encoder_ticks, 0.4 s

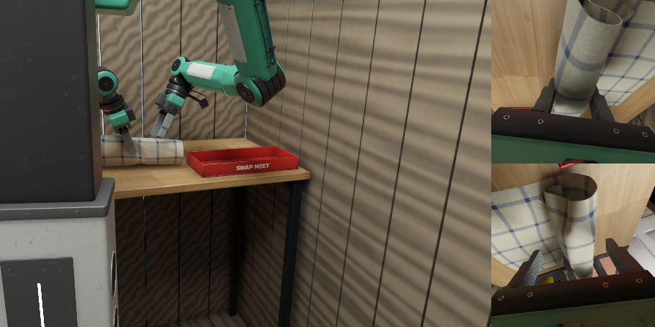R joints 28 23 -35 78 62 -94 -72, 553 -162 99, -25 41 -88, -96 -20 18, 97. L joints 44 13 -82 83 40 -59 -7, 528 -82 64, 21 -32 -92, 97 20 15, 47. Torso joints 871. Base. Camera -715 -153 373, 94 -21 -28, -20 -98 5
2371,2311,1655,2938,2756,982,1226,97,2545,2200,1114,2997,2500,1372,1965,47,871,0,0,2048

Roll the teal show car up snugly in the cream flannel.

2130,2381,1720,3174,2618,1396,1075,97,2571,2131,1220,2744,2962,1241,1697,31,871,0,0,2048
